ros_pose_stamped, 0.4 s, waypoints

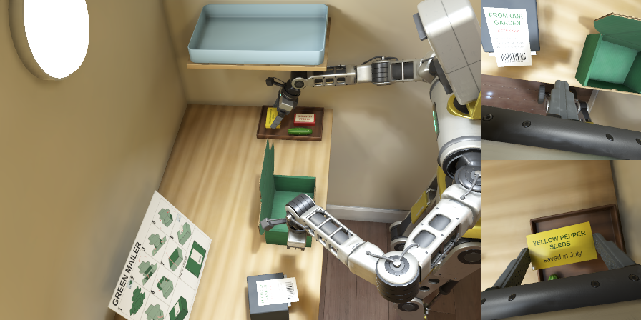R 594 -401 70, 46 1 -89, 3 -100 0, 98. L 464 233 196, 10 -18 -98, -2 -98 18, 0. Base. Camera 374 1007 1421, 18 -65 -74, -98 -15 -11
right_pose: {position: {x: 0.5941, y: -0.4006, z: 0.0705}, orientation: {x: -0.971, y: -0.014, z: -0.238, w: 0.001}}
right_gripper: {position: 0.0979}
left_pose: {position: {x: 0.4635, y: 0.2329, z: 0.1963}, orientation: {x: 0.995, y: -0.005, z: 0.052, w: 0.089}}
left_gripper: {position: 0.0000}
base: {forward: 0.0000, left: 0.0000, turn_left: 0.000}

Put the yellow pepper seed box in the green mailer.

right_pose: {position: {x: 0.5334, y: -0.2711, z: 0.0987}, orientation: {x: -0.972, y: -0.006, z: -0.236, w: 0.002}}
right_gripper: {position: 0.0951}
left_pose: {position: {x: 0.4635, y: 0.2330, z: 0.1963}, orientation: {x: 0.995, y: -0.004, z: 0.052, w: 0.089}}
base: {forward: 0.0002, left: 0.0000, turn_left: 0.000}
